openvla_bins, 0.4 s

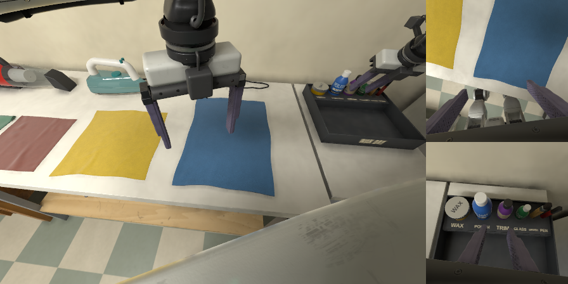R 555 -203 609, 9 18 98, 98 14 -12, 44. L -28 -18 349, 0 61 79, 95 -24 19, 128. Base. Head -17 52. Camera 466, 0 -61 -79

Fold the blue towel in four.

53 128 137 126 126 127 88 128 128 128 128 128 128 255 128 128 128 128 128
